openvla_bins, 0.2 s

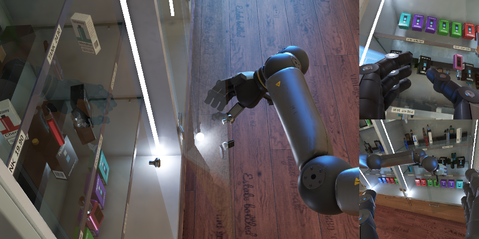R 549 -267 959, -91 42 -3, -31 -60 74, 126, tips 0 -75 145, 23 74 147, 0 74 147, -23 74 147. L 95 -26 1163, -66 43 62, -2 81 -58, 21, tips 0 20 144, 23 -19 147, 0 -19 147, -23 -19 147. Camera 1820, -11 -64 -76

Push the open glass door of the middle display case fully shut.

128 128 128 128 128 128 255 128 128 128 128 128 128 128 128 128 128 128 128 111 137 124 125 118 136 44 128 128 128 128 128 128 128 128 128 128 128 128
